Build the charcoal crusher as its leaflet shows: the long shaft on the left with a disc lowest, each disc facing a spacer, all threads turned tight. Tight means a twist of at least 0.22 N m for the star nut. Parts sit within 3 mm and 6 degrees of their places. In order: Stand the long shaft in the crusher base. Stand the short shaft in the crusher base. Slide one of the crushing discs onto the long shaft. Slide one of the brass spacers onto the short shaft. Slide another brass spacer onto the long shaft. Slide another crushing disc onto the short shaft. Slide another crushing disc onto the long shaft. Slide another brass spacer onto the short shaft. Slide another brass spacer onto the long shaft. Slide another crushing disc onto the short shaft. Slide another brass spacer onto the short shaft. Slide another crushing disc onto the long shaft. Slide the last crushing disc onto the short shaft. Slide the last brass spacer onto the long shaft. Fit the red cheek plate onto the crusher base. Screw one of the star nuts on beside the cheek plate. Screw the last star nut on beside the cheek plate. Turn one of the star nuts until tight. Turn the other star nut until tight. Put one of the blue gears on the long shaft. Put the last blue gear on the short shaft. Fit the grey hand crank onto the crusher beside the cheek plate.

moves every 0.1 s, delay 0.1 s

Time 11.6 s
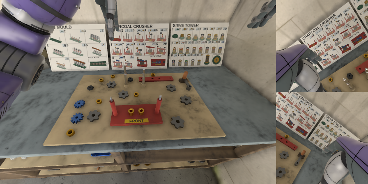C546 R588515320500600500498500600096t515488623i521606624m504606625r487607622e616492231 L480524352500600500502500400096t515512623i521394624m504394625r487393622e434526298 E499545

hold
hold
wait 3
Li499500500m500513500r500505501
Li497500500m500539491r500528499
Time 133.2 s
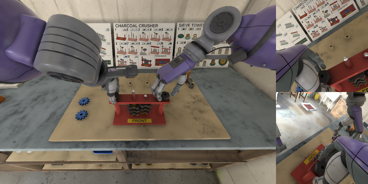C546 R525564310500600500406500466040t515519624i524574626m506574625r490540566e605520274 L479564310501600500518500402039t515481625i524426626m507426625r490460566e405504280 E500545

R499501500500449500500 L500500499499450501500e549483519
R500501500500450499500t500505500i500494500m500495500 L500500500499450501500t500494500i500506500m499505500e544487514
R500500500500449499500 L500500500499448501500e541485509
R500500500500459499500i500494500 L501500500500459500500i500506500m500505500e531486503
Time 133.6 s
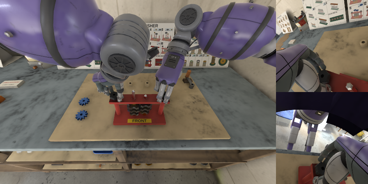C546 R525564310499600500456499410035t515521624i524571626m506572625r490540566e590522287 L479564310501600500581499441034t515478625i524429626m506429625r490460566e426497289 E500545

R500500500501479499500t500504500m500496500 L501500500500479500500i500502500m500501500
R500500500501494499500t500505499i500496499m500498499 Lt501491498i499504499m500503499r500500498
Rt501514497i499492498m500493498r500500498 Lt501484496i499507498m500506498r500500497
Rt501516496i499491498m500493498r500500497 Lt501491498i499504499m500503499
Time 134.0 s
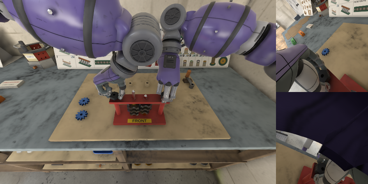C546 R525564310500600500483500401026t516526624i524566625m506567625r490540566e583522292 L479564310500600500594499467027t515474624i524432626m506432625r490460565e434493289 E500545

R500500500500511500500t500506499i500498500m500498500 L499500499500511500500t501491498i500506499m500503499r500500497
R500500500500533500500t499504499i500498500m500497499r500500497e523499487 L499500500500532500500t501491498r500500497e482496492
R499500500500550500500t499502500i500499500m500498500r500500497 L500499500500549500500t500491498
R499500500501554500500t499501500i499499500e539499473 L500499500501554500500i499505499m500502500r500500497
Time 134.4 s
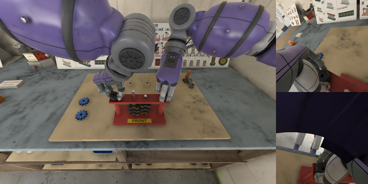C546 R525564310500600500453500412022t516529624i524564625m506567625r490540562e587522289 L479564310500600499579500439026t515474624i524433626m506433624r490460561e430493288 E500545

R500501501500556500500t499500500i499500500m500498500r500501498 L500500500501556499500e448517483
R500501501500556500500 L500500500500556500500
R500501502501555500500t499499500m500498499r500501500e531492466 L500500501500555500500t501492498r500499498
R501501502501554500500i500501500m500499499r500500502 L500500501500553500500t501493499i500504499
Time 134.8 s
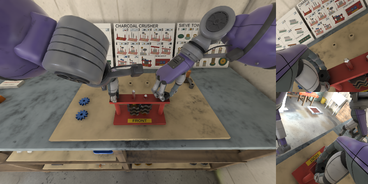C546 R525565310501600499403501476023t516528624i524564625m506568625r490541559e604521277 L479565310500600500507500400026t515474624i524433626m506433625r490460559e409499281 E500545

R501500502501552501500t499498500e519487472 L500500501500551500500t501494499m500502499r500499499
R501500502501548501500r500499503 L501500501500548500500t501495499m500501499r500499500
R501500502501544500500t499500500i500499500m500498500e506486488 L501500500500544499500i499503499
R501501502500543500500t500503499i499497499m500497499 L501500501500543499500t500495499i499502499r500500501
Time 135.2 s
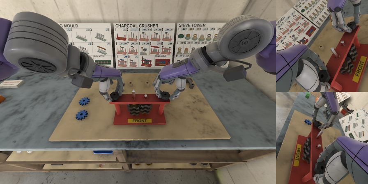C546 R525564310501600499413501549027t516526624i524566626m506568625r490541562e612516265 L479564310500600499437499422026t515475624i524433625m506433624r490458557e393509270 E500545

R501501501500542500500t500506499i499496499m500496499r500501498e495495506 L501500501501542500500t501494499m500501500
R502500501501543500500t500505499m500497499e489502516 L501500500501543500500t501491498i500503499m500502500e503508506
R502500501501546500500t500506499i499495499m500496499r500500497 L501500500500546500500t501489498i500505499r500499499
R501500501500548500500r500500497 L501500500500548500500t501488497m500503499
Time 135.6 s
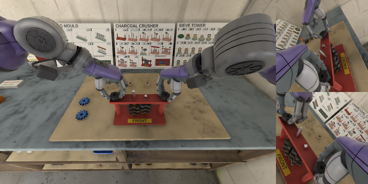C546 R525565310500600500460500592026t516526624i524566626m506567625r490541561e610513267 L479565310500600500403500475026t515475624i524433625m506433625r490458558e390514269 E500545

R501500501500551500500t499506499m500497499 L502500500500551500500t500489498r500499498e522512528
R502500501500554499500t499505499i499496499r500501498e453481535 L502500500500555501500t500491498i499504499m500502499
R502500501500555499500t499505499i499497499m500499499e450478530 L502500499500556501500i499503499
R502500500500555499500t499504499i499498499r500500501e449472521 L502500499500556501500t499492498m501501500
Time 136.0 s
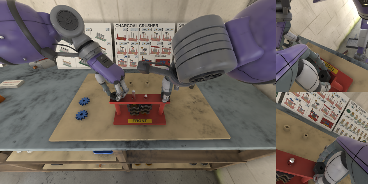C546 R525564310500600500535501594026t516525624i524565625m506566625r490542558e594507281 L479564310501600500413500550026t516475624i524434625m506434624r490457556e400518280 E500545

R502500500500557499500i499499500m500500501e449469513 L502500499500557501500m501500500
R503500500500554499500m500500501e457475507 L502500499500554501500t499493499i500502500
R502500499500537499500t500503500m499500500 L502499498500538501500t500497500i500501500
R502500499499515500500t501501500i501500500m500500499r500500499e490493500 L501500498500516502500t500501500i499500500m499500500
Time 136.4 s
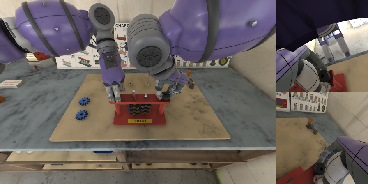C546 R525564310500600501592499540027t515523625i524565625m506566625r490542559e573496288 L479564310502600500475501597027t516476625i524433625m507434625r490457556e417520292 E500545

R502501499499504500500t501500500i501501500m500501499 Li500499500m499499500
R501501499t501500500i500503500m501503500 Lt499501500i500498500m499498500
R500501499499501501500t500500499m500504500 L500500500500502501500t499501500i500497500m500497500
R500501500499500501500t500497499i500505499m500505500 L500500500500500501500t499503500i500495500m500495500r500500501
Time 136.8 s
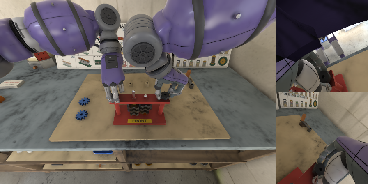C546 R525564310501600500594499533031t516520625i524567625m506567624r490542558e570494288 L479564310501600500482500598031t517479625i524432625m505432625r490457556e420520293 E500545

R500501500500483500500i500507500m500505501r500499504 L500501500501483501500t499503499i500495500m500495500r500502505
R500501500500463500500t499497500m500504501r500499505 L500500500501463500500i500496500r500503506e472499486
R500500499500452500500t499500500r500499506 L499500499500452500500t499500500m501498501r500502506
R500499499500449500500t499501500i499501500 L499500499499449500500r500500505e463497475
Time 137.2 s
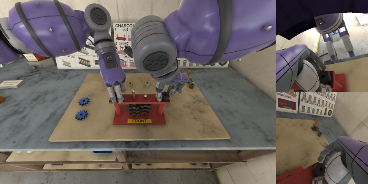C546 R525565310500600500577500564041t516517624i524573625m506573625r490540562e574494286 L479564310500600501450500586039t516481624i524427625m506427625r490460561e414520291 E500545

R500500500500449501500m500501500r500500503 L500500500500449499500m501499500
R500500500499449501500t500501500e551525477 L500499501500449499500r500500502e465494469
R500500499500449500500 L500500500500448500500r500500501
R501500499500451500500 L500500500500450500500
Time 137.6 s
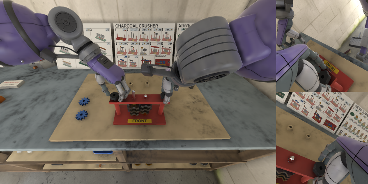C546 R525565310500600499510501600040t515519624i523574625m506574625r490540566e594501278 L479565310500600500404500526039t515481625i524426625m507426625r490460565e398518279 E500545

R501500500500453500500 L500500500500453499500e482487475
R501500501500456501500 L500499500500456499500
R500501501499457501500e519513481 L500499499500457499500
R500501501499457501500 L500500499500458500500e499490495
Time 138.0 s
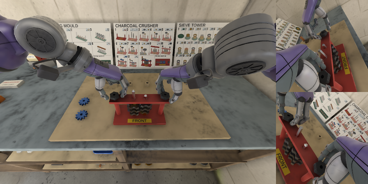C546 R525565310501600500444500583040t515519624i523574625m506574625r490540566e609510266 L479564310500600500409500459039t515481625i524426625m507426625r490460566e390513269 E500545

R500500501500458501500 L500500500500457500500e503503506
R500500501500458500500e500518507 L500500501500456499500e509509515
R501500501500456500500 L500500502500455499500
R501501500500453500500 L501500501500453500500
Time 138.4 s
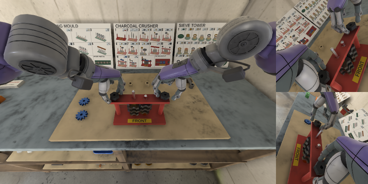C546 R525565310501600500406501533040t515519624i523574625m506574625r490540566e612516265 L479565310500600500452500412039t515481625i524426625m507426625r490460566e392512270 E500545

R500500500500450500500 L501500500500451500500
R499500500500449500500 L500500501500450500500e545479530
R499500500500449500500 L500500501499449500500e551477527
R500500500500449500500 L500499500499448501500e551481524
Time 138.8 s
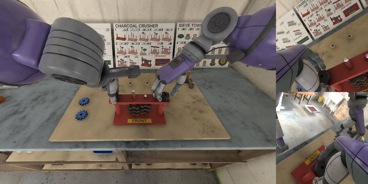C546 R525565310500600500408500461040t515519624i523574625m506574625r490540566e604521275 L479565310501600500522500403039t515481625i524426625m507426625r490460566e406506282 E500545

R500500500500449500500t500501500i500499500m500499500 L500500500499448501500t500498499i500501500e550480517
R500501500500449499500t500505500i500495500m500495500 L500500500499449501500t500494499i500505500m500504500e547476509
R500501500500450499500 L500500500499450501500t500495500e541477504
R499500500500464499500t500504500i500495500m500495500 L500499499500464501500i500505500m500504500e528484501
